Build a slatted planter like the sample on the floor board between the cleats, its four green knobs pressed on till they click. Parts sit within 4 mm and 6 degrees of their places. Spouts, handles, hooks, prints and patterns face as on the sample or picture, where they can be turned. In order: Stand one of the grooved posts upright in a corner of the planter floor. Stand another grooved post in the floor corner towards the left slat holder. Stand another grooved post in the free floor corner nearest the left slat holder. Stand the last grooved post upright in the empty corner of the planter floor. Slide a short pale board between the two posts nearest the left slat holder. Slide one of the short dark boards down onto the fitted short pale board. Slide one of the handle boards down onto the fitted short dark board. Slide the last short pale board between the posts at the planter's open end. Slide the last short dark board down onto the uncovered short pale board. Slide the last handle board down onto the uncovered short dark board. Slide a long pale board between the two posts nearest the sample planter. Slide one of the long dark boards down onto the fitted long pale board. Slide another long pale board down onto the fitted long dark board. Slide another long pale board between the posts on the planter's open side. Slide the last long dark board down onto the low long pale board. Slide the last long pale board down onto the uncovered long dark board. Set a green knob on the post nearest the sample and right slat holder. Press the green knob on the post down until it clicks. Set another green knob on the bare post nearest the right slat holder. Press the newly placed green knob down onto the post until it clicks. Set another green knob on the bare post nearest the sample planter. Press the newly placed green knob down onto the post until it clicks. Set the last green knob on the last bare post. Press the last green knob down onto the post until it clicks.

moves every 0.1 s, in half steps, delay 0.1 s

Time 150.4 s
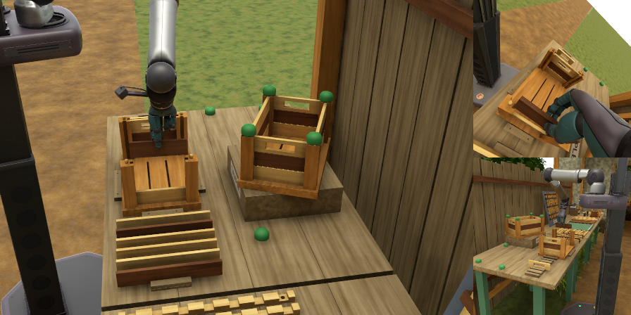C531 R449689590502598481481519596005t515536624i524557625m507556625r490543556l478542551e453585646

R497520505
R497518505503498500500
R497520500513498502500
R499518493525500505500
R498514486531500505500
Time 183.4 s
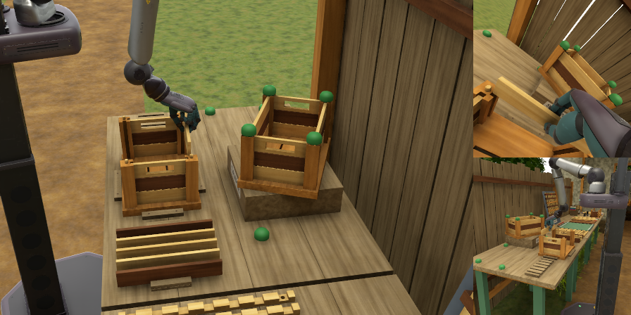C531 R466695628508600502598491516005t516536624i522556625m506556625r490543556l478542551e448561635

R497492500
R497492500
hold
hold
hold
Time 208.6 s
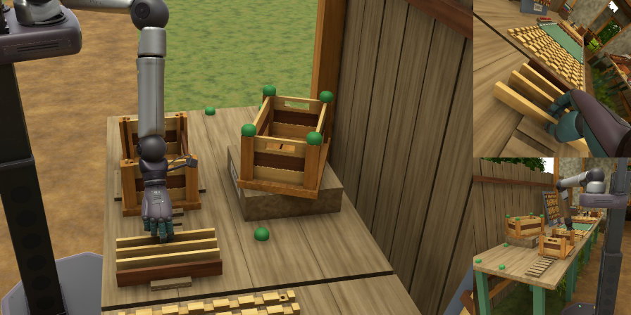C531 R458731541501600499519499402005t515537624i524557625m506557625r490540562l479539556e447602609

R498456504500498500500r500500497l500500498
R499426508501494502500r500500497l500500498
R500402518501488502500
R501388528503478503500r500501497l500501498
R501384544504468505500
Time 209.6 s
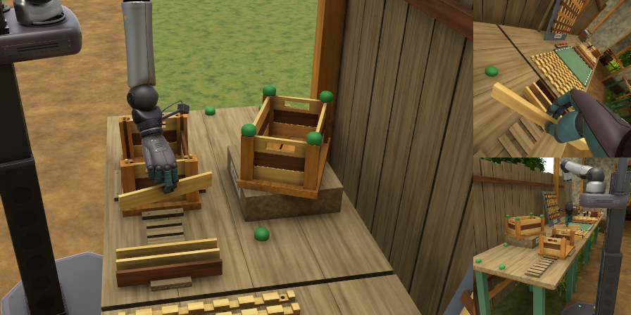C531 R459694555496600501553503415005t515537624i524557625m506557625r490542556l478541551e438558603

R506402574505448506500
R507414581505448506500
R507428590505448506500
R509444598505450506500
R510460606505450506500
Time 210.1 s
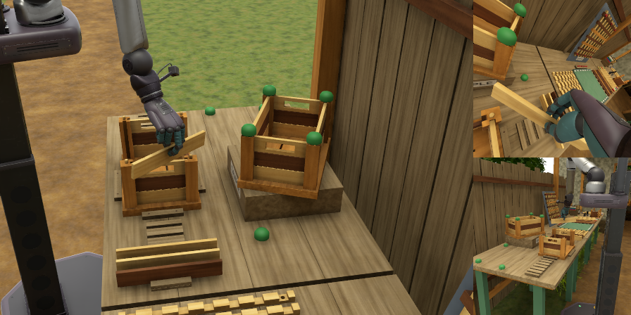C531 R461677572491600502579509440005t515537624i524557625m506557625r490542556l478541551e427539605

R511474613504450505500
R510488621505450506500
R511500625505450506500
R511512625505450506500
R512522623504450505500
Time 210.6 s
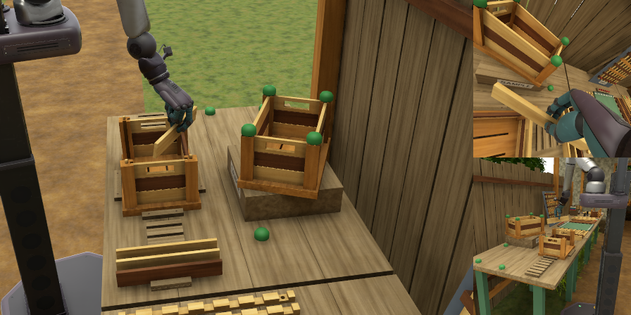C531 R464675596486599500595514471005t515537624i524557625m506557625r490542556l478541551e426534610

R512530623504450505500
R510538621505450506500
R509542614505452506500
R509542604504456505500
R507536584503464503500
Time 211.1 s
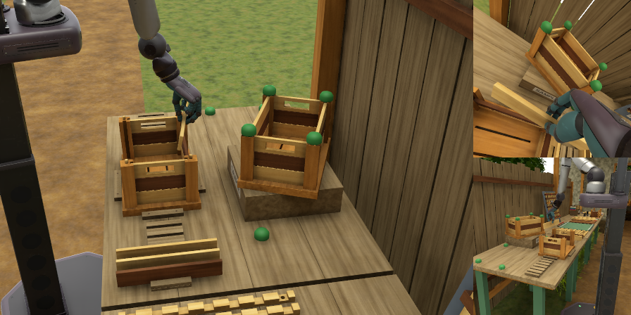C531 R466683620482598497598518505005t515537624i524557625m506557625r490542556l478541551e433540615

R506526561503474503500
R500516537501484502500
R499506517503492500500
hold
hold
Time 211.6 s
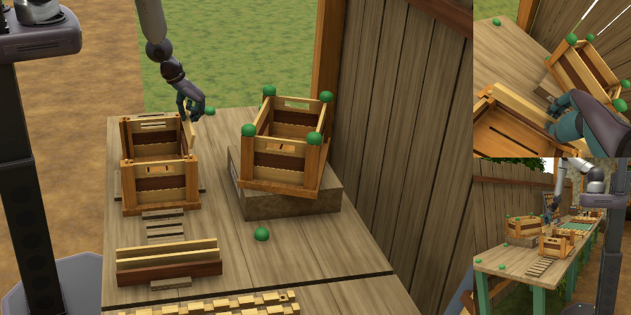C531 R467686628481598497597519518005t515537624i524557625m506557625r490542556l478541551e436544616

hold
R494502500
R493506498499502498500
R489512496499504496500
R490516498
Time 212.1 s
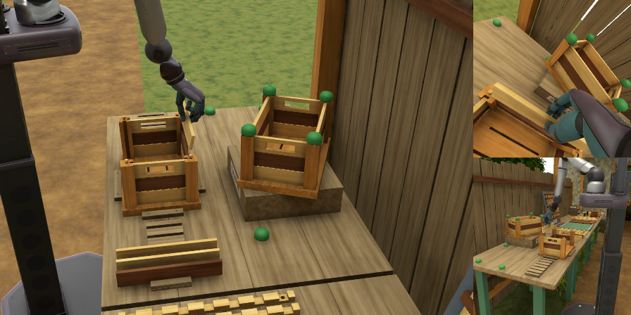C531 R467687628482598497597518517005t515537624i524557625m506557625r490542556l478541551e437545616

R493520498
R500520500
R503520500
R504520502500500497500
R497518500502500485500
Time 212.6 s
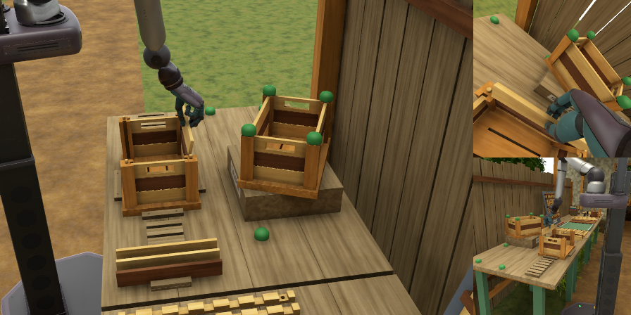C531 R467692628483599497597517516005t515537624i524557625m506557625r490542556l478541551e439549617

R490518498505500475500e510538472
R483514496505502469500t504519493i497489496r500501500e508542464
R483510496506502471500e505540464
R489504499504500480500e503528476
hold
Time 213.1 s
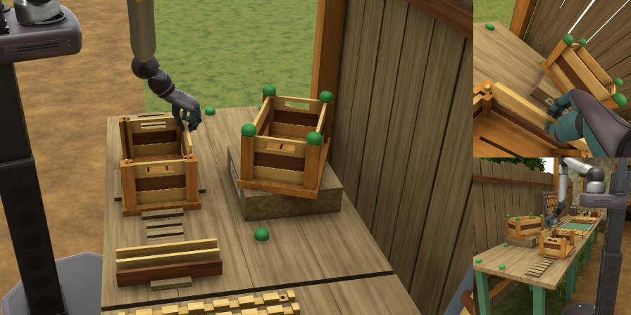C531 R465695627501600500599499516005t515537624i524557626m506557625r490543556l478541551e441556611

hold
hold
hold
R496504498
R496512498
R496526498502500499500
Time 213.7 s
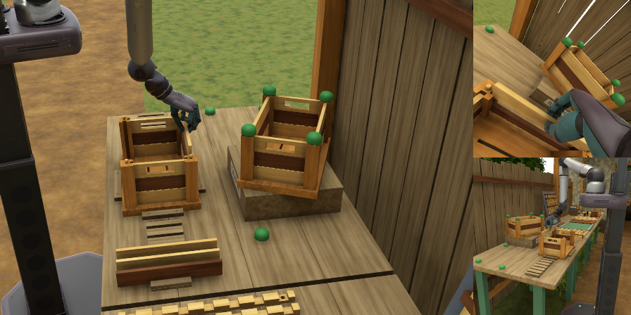C531 R465695627502600500599498516005t515537624i524557626m506557625r490543556l478541551e441557611

R496536498
R497542500502500496500
R494540500
R496532501
R497522500t502515495i498492497m500493497
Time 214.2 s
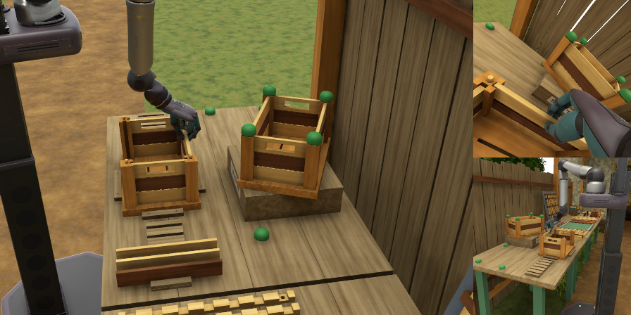C531 R465703627504600501599496516005t515537624i524557626m506557625r490543556l478541551e444566609

Rt501505499i499497499m500498499
Rt500499500i500501500m500501500
R497502500t500497500i500503500m500503500
Rt500496500i500504500m500504500
hold
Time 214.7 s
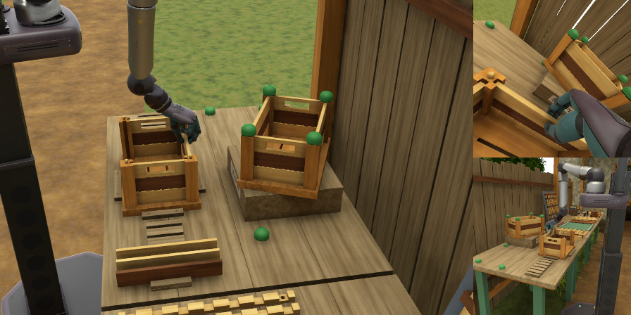C531 R465705627504600501599496516011t515534625i523559626m506560625r490543556l478541551e444568609

Ri500503500m500501500r500499502l500499501
Ri500501500l500499503
Rr500498506
Rr500499504l501499505
Rm500501500
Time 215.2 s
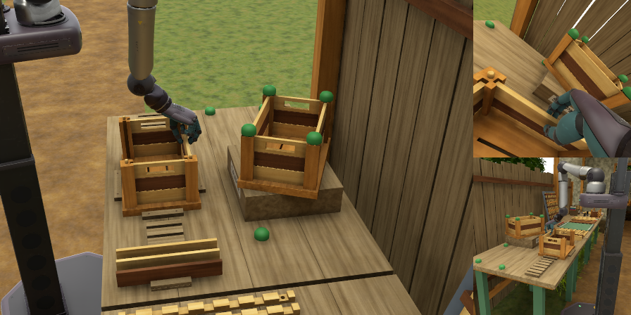C531 R465705627504600501599496516014t515532625i523562626m506561625r490541561l478540554e444568609

Rr500500502l500500503
Rr500500502l500500502
Rr500500502
Rr500500502l501500501
R497492500t500497500i500503500m500503500r500500502l501500501
R497484500r500500502
R498468494500502500500t500497500
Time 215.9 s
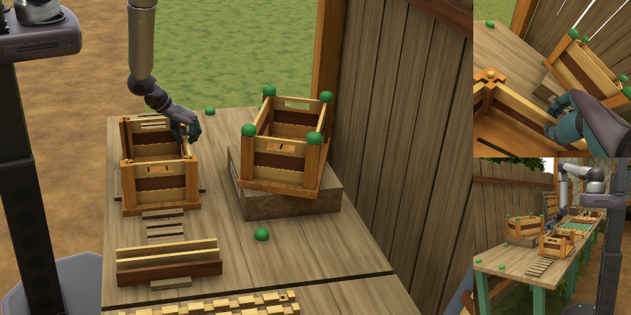C531 R465704627504600501599496516017t515531625i523563626m506563625r490541565l479540559e444567609

R497456484500506500500l500499501
R496448469500514500500
R495454451501522502500
R494460436501526502500
R495466427500530500500
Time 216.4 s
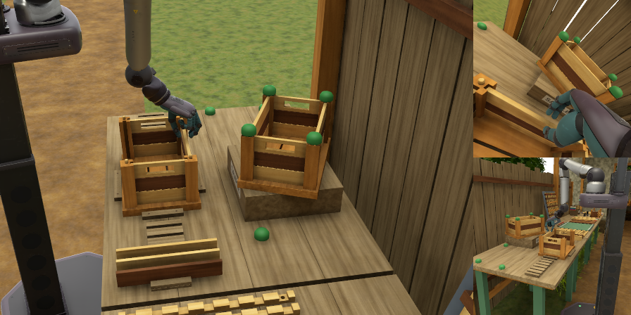C531 R465696622503600501600496508021t515529625i523565626m506565625r490541566l479539560e440558607

R495466425500530500500
R492468424500532500500
R492468422500532500500
R491472417500534500500
R493474410500536500500
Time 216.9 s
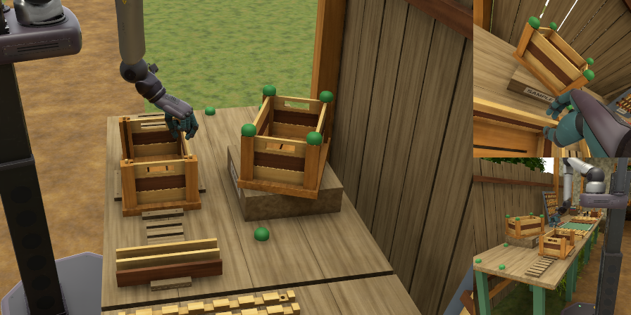C531 R464690606503600501599497486021t515529625i523565626m506565625r490541566l479539560e434551602

R494480402498540501500
R494484393498542501500
R492488387498544501500
R491494380500548500500
R491502375500550500500
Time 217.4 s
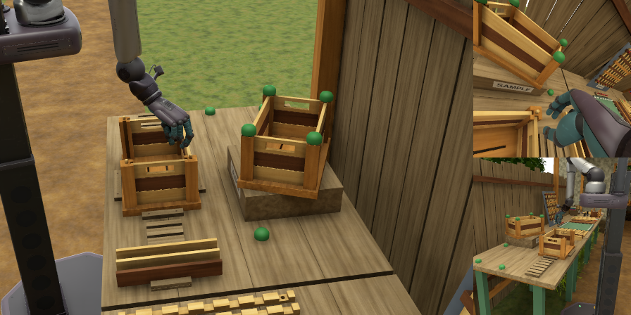C531 R463686585503600500591497459021t515529625i523565626m506565625r490541566l479539560e429548597

R491514375500552500500
R491526380500552500500
R492540387498552501500
R493554395498552501500
R494570402498550501500
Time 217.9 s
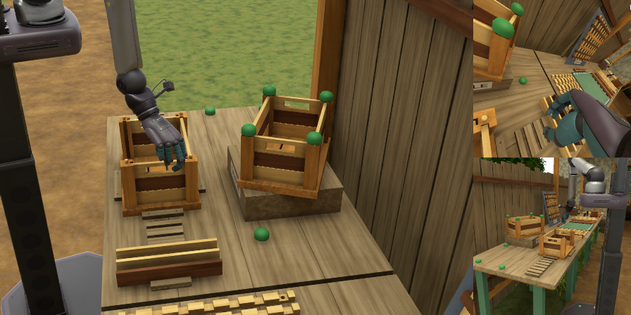C531 R461691560502600499570498429021t515529625i523565626m506565625r490541566l479539560e431555593

R493584407500550500500
R493594413500552500500
R494600417498552501500
R494598423498550501500
R495592430498546501500
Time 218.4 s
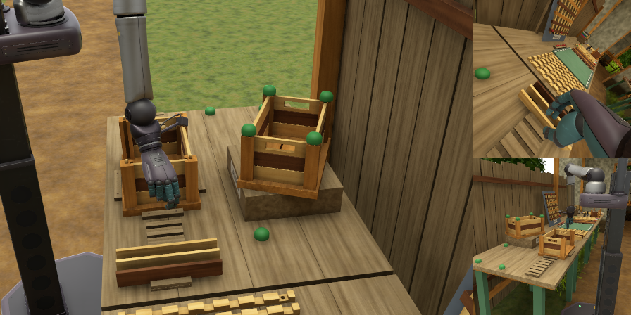C531 R460709541501600499540499408021t515529625i523565626m506565625r490541566l479539560e440578595

R495576443498536501500
R497554460497526500500
R500532476497516500500
hold
hold
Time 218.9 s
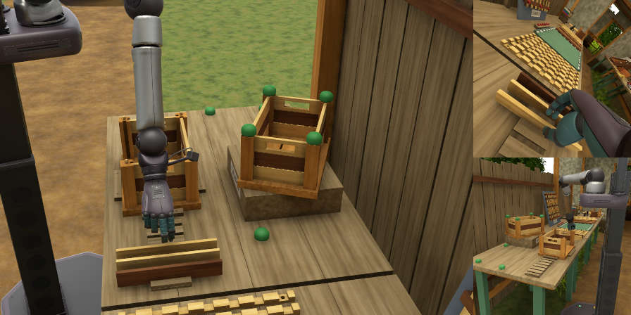C531 R460722531500600499519499402021t515529625i523565626m506565625r490541566l479539560e445596604

R497500500
R496500501500500500500
hold
hold
R497508500
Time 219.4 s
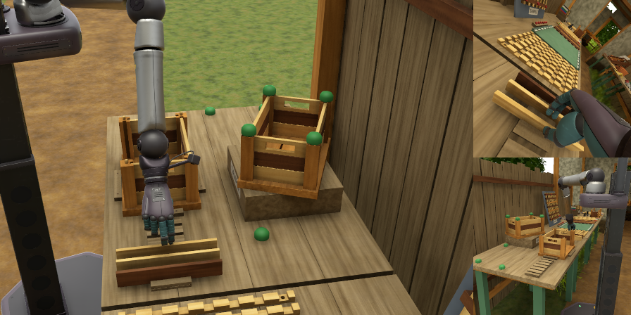C531 R460723531500600498518498402021t515529625i523565626m506565625r490541566l479539560e445596604

R497520500502500499500
R496534501
R496542501t500506500i500494500m500495500
R497538500
R497530500500500500500t500506500i500494500m500495500
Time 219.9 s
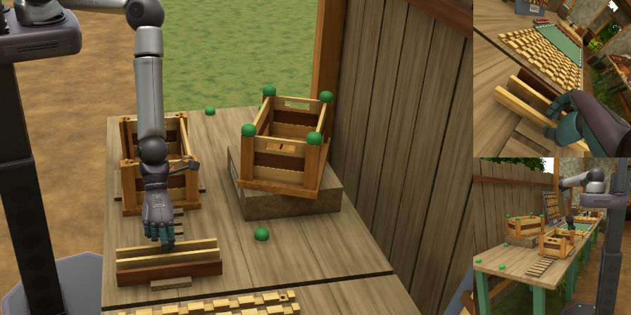C531 R460729531500600499518499402014t515533625i523561626m506562625r490541566l479539560e444603604

R498518501t500506500i500494500m500495500
Rt500505500i500494500m500495500
Rt500501499i500499499m500495500
Rt501506498i500496498m500499499
Rt502514495i499493497m499496497r500500498l500501498
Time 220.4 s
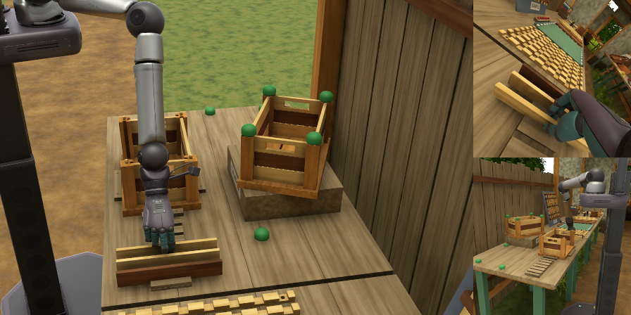C531 R460731531500600499518499402007t515535625i524557626m507557626r490541566l479539560e444606604

Rt502521493i498490497m499493496r500500497l501500497
Rt502522492i497489496m499491496l501501497
Ri497488496r500500497l501501497
R497490500t503520492r500500497
R497478500l500500498
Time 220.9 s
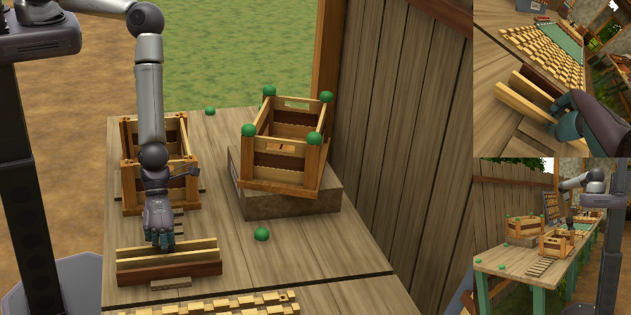C531 R460731531500600499518499402005t514537624i523557626m506557625r490541562l479540556e444606604

R495456504500502500500r500500497l500500498
R494430511500506500500
R489406521502514499500i498488495r500501497l500501498
R484392533502522499500
R476388545503532497500
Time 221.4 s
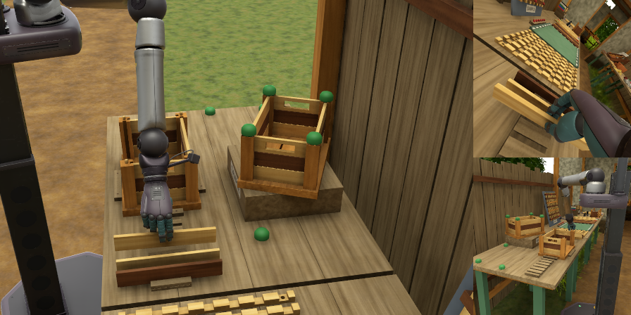C531 R458718533501600500512500401005t514537624i524557626m506558625r490541558l478541553e447592607

R471388558505540496500r500501498l500501498
R466390564505546496500
R463392570507548496500
R461398574506550498500e516488667
R461404577507550496500e505494658
